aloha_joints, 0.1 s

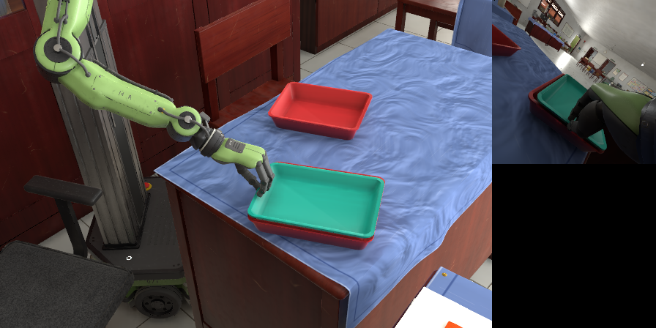R joints -26 49 86 -12 55, 393 -496 815, 28 -10 -95, 93 -22 29, 0, tips 15 40 124, 20 53 125, 3 52 125, -13 50 122. Torso joints 793. Camera 422 -1433 1621, -5 78 -62, 100 1 -7
[-0.452, 0.863, 1.493, -0.211, 0.962, 0.00, 0.015, 0.040, 0.124, 0.020, 0.053, 0.125, 0.003, 0.052, 0.125, -0.013, 0.050, 0.122, 0.793]

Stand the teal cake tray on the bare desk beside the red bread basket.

[-0.468, 0.887, 1.519, -0.229, 0.993, 0.00, 0.021, 0.080, 0.099, 0.019, 0.030, 0.112, 0.005, 0.041, 0.118, -0.011, 0.043, 0.119, 0.793]
